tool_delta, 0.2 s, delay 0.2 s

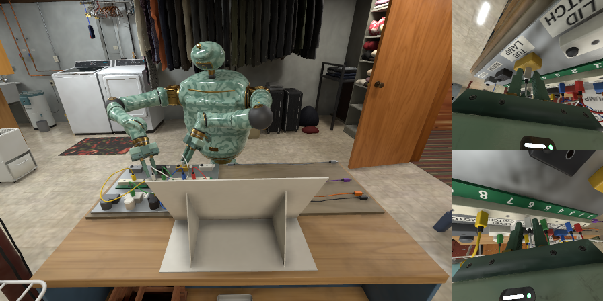R -326 464 762, 33 82 -47, 83 0 56, 21. L -206 465 873, -47 82 -32, 56 0 -83, 21. Base. Camera 537, -1 43 90, 100 3 0

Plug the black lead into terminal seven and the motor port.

R492500435500500500501 L492500435500500500501 B500500500
